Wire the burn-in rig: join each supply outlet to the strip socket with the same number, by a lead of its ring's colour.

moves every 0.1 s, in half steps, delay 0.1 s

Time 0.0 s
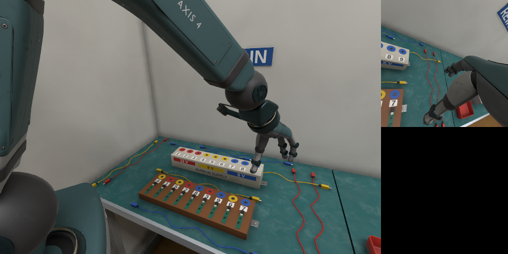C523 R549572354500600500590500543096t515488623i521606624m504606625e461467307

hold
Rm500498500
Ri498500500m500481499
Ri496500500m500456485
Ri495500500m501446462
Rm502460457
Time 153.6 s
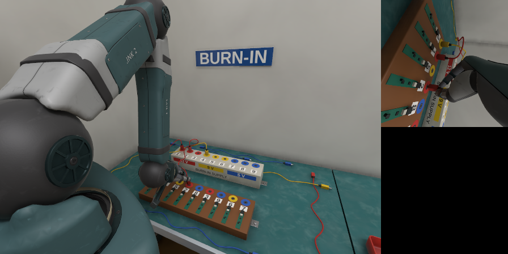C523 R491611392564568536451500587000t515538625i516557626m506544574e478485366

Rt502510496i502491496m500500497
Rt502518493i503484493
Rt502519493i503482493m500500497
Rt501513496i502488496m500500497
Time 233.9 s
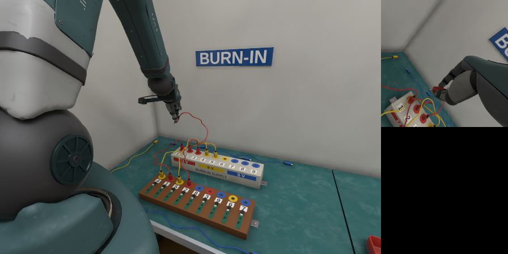C523 R486566427513596526512473595001t516534624i517556625m507545563e468451336

R552502404497496477500t502519493i503482492
R552506404496498475500t502521492i503479491
R553514406494498476500i503478490
R553518408492500476500t503521492
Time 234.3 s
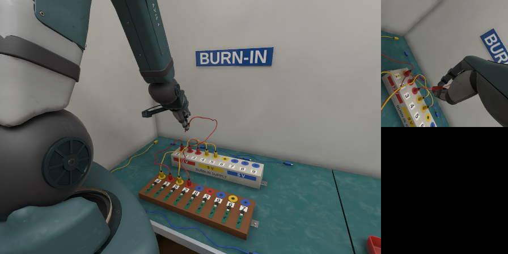C523 R497567407529593524506473596000t516535624i518556626m507545563e470447328

R550520418482500483500
R545526424470500490500
R543538431465498491500
R539554437469494489500
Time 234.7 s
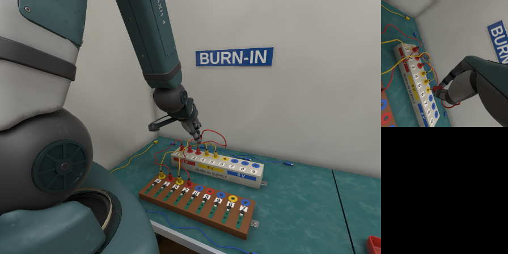C523 R506573390538592508503490599001t517534624i516555625m507545563e473446324

R528578455478488484500
R514596476490482480500t501519493i503482492
R504602489504484476500t500512496i502488496
R501596494517488477500t500511496i502490496
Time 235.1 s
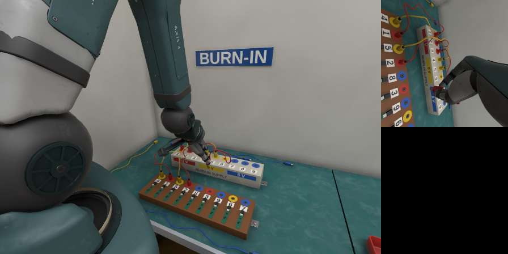C523 R510591384549587506491498600001t517534624i516556625m507545563e483457340

R498574494527494479500
R498556494528498484500t500513496i502487495
R498546497520500490500t501516495i503485494
R499542498t501518494i503483493
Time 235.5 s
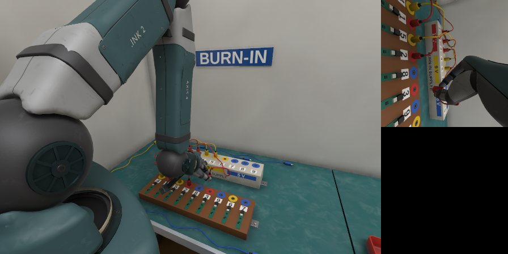C523 R510604383559578521488483598001t517534624i516556625m507545563e492478357

R500526500t501516495i503485494
R500510500t500509497i501490497
hold
hold
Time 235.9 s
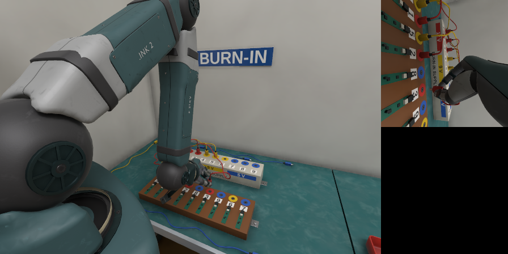C523 R510608383559577521488482598001t517534624i516556626m507545563e493483359

hold
hold
R500506500492492493500
R498516501487488487500
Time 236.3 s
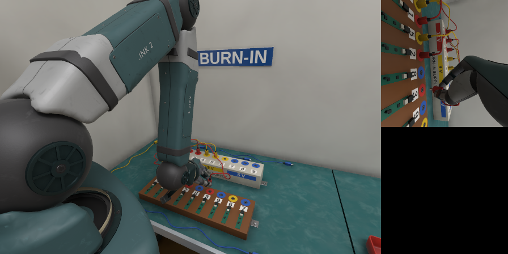C523 R510608383560577521486485598001t517534624i516556626m507545563e493483359

R498520501490490490500
R500520500
R500516500
R499514498
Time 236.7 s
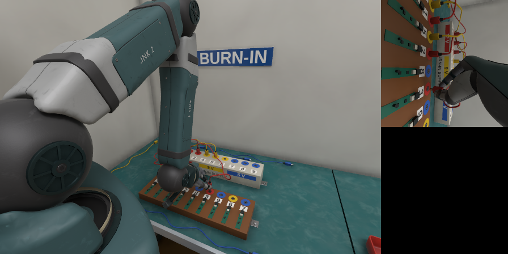C523 R510612383563575520481490598001t517534624i516556626m507545563e494486361

R499510498
R500510497
Rt501512496i502488495
Rt502514495i503485494
